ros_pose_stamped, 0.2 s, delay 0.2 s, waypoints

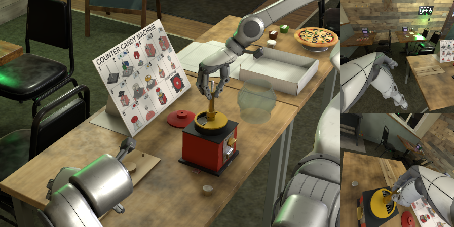R 542 -240 247, 3 5 -100, 70 71 5, 7, tips 17 38 134, 25 61 136, 7 62 135, -11 56 131. L 443 449 392, 8 -54 -84, -99 -14 0, 104, tips 9 10 133, 25 -112 135, 6 -113 135, -11 -113 131. Base. Camera -109 1046 1092, 45 -71 -54, -85 -53 0
right_pose: {position: {x: 0.5415, y: -0.2399, z: 0.2471}, orientation: {x: 0.381, y: 0.924, z: 0.029, w: 0.002}}
right_gripper: {position: 0.0071}
right_thumb: {thumb_x: 0.0165, thumb_y: 0.0380, thumb_z: 0.1338}
right_index: {index_x: 0.0254, index_y: 0.0609, index_z: 0.1355}
right_middle: {middle_x: 0.0065, middle_y: 0.0616, middle_z: 0.1351}
right_ring: {ring_x: -0.0109, ring_y: 0.0562, ring_z: 0.1313}
left_pose: {position: {x: 0.4431, y: 0.4491, z: 0.3923}, orientation: {x: 0.723, y: -0.629, z: 0.215, w: 0.186}}
left_gripper: {position: 0.1037}
left_thumb: {thumb_x: 0.0088, thumb_y: 0.0099, thumb_z: 0.1331}
left_index: {index_x: 0.0249, index_y: -0.1124, index_z: 0.1349}
left_middle: {middle_x: 0.0065, middle_y: -0.1126, middle_z: 0.1353}
left_ring: {ring_x: -0.0114, ring_y: -0.1133, ring_z: 0.1313}
base: {forward: 0.0000, left: 0.0000, turn_left: 0.000}

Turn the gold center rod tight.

right_pose: {position: {x: 0.5405, y: -0.2382, z: 0.2471}, orientation: {x: 0.376, y: 0.926, z: 0.030, w: 0.004}}
right_gripper: {position: 0.0087}
right_thumb: {thumb_x: 0.0164, thumb_y: 0.0366, thumb_z: 0.1339}
right_index: {index_x: 0.0252, index_y: 0.0620, index_z: 0.1355}
right_middle: {middle_x: 0.0065, middle_y: 0.0628, middle_z: 0.1352}
left_pose: {position: {x: 0.4435, y: 0.4494, z: 0.3922}, orientation: {x: 0.723, y: -0.629, z: 0.215, w: 0.186}}
left_middle: {middle_x: 0.0065, middle_y: -0.1125, middle_z: 0.1353}
base: {forward: -0.0002, left: 0.0005, turn_left: 0.000}
